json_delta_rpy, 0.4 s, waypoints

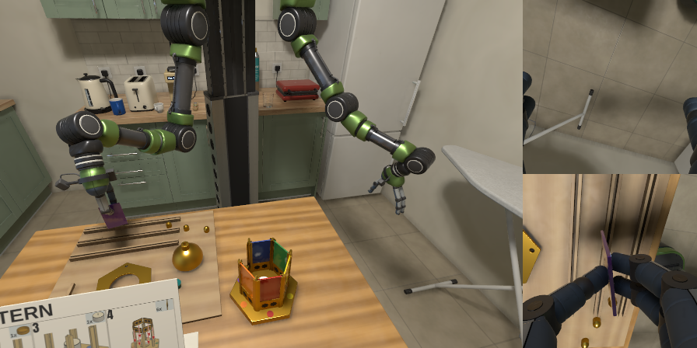R 378 -569 1009, -14 0 -99, -99 1 14, 0, tips 0 -8 144, 12 7 146, -12 7 146. L 568 399 839, 0 0 -100, -100 0 0, 126, tips 0 75 145, 12 -74 147, -12 -74 147. Base. Camera 1056 -428 1484, -75 38 -54, 45 89 1

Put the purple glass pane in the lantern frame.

{"right": {"position": {"x": 132.7, "y": 123.6, "z": 47.7}, "rotation": {"roll": 0.1, "pitch": -1.4, "yaw": 22.4}, "thumb": {"thumb_x": 0.0, "thumb_y": 12.0, "thumb_z": -5.7}, "index": {"index_x": 0.0, "index_y": -12.0, "index_z": -4.9}, "middle": {"middle_x": 0.0, "middle_y": -12.0, "middle_z": -5.5}}, "left": {"position": {"x": -0.3, "y": -0.3, "z": 0.3}}, "base": {"forward": 0.0, "left": 0.1, "turn_left": 0.0}}
